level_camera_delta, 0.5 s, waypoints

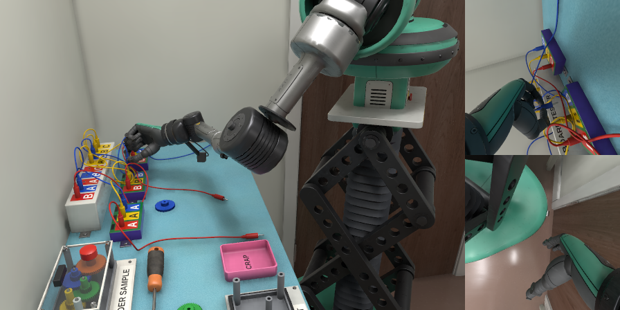R 457 869 1139, 64 73 -24, -63 68 37, 96, tips 15 -12 123, 21 106 124, 4 106 125, -13 107 122, -28 104 102. L -303 439 942, -80 43 -41, 48 5 -88, 1, tips 18 -34 106, 19 -55 108, 7 -45 63, -10 -43 56, -22 -42 51. Base. Camera 1319, -1 42 91, 100 3 0

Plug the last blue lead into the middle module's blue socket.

R500500500t500500500i500500500m500500500r500500500 L500506500500500501499t500497498i501505498m500501503r500501502l501501502 B500500500
